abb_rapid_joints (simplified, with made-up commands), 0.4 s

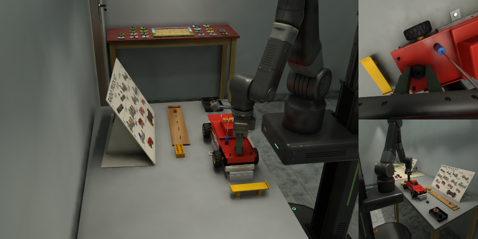R joints -37 31 122 0 27 -126, 336 128 102, 0 0 -100, -30 -95 0, 27. Torso joints 446. Base. Camera 673 1165 776, -11 -88 -47, -99 13 0
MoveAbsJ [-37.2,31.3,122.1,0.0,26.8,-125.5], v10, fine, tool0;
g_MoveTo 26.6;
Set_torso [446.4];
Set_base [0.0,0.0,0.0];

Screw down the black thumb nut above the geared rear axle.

MoveAbsJ [-37.0,31.3,122.1,0.4,26.7,-74.6], v10, fine, tool0;
g_MoveTo 21.4;
Set_base [0.0,-0.1,0.0];
